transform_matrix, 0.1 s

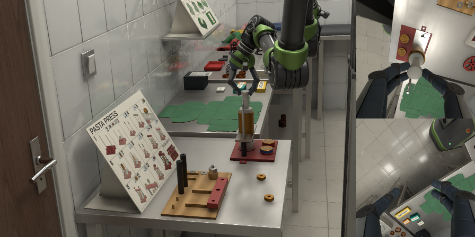R 62 -678 1110, 0 0 -100, 51 86 0, 64, tips 0 -41 145, 12 40 147, -12 40 147. L 287 -198 1019, -4 -7 -100, 98 18 -5, 22, tips 0 20 145, 12 -19 146, -12 -19 146. Base. Camera 37 1556 1522, 26 -91 -32, -96 -26 -7
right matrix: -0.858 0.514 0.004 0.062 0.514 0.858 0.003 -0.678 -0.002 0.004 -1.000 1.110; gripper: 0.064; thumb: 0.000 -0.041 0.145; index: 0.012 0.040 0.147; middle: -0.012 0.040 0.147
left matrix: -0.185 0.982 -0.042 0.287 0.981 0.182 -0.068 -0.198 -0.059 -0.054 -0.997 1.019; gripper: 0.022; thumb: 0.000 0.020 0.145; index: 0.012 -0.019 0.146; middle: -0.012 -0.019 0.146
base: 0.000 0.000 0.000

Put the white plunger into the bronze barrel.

right thumb: 0.000 -0.041 0.146
left matrix: -0.185 0.982 -0.043 0.287 0.981 0.182 -0.068 -0.197 -0.059 -0.055 -0.997 0.999; gripper: 0.007; thumb: 0.000 0.002 0.138; index: 0.012 -0.001 0.139; middle: -0.012 -0.002 0.140
